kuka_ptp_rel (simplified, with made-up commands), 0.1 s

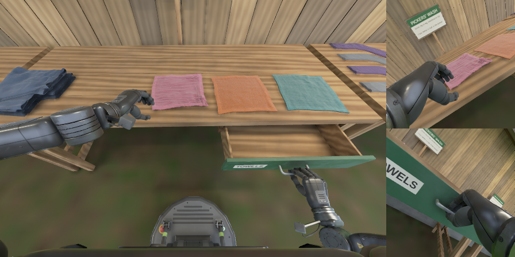R joints 50 87 -127 113 -85 -83 154, 297 -426 696, 74 0 -67, 67 1 74, 0, tips 15 42 123, 21 53 125, 3 52 125, -13 57 121, -28 56 109. L joints 95 69 -93 139 27 -53 86, 471 161 908, 36 -29 -89, -90 12 -41, 38, tips 15 -20 124, 21 -73 125, 4 -73 125, -13 -74 121, -27 -76 109. Torso joints 191. Base. Head 0 47. Camera 147 -1 1262, 56 0 -83, 0 -100 0

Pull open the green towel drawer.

R: PTP_REL {A1 -0.75, A2 0.03, A3 -0.37, A4 0.00, A5 -0.47, A6 -1.00, A7 0.06}
L: GRIP(37.6)
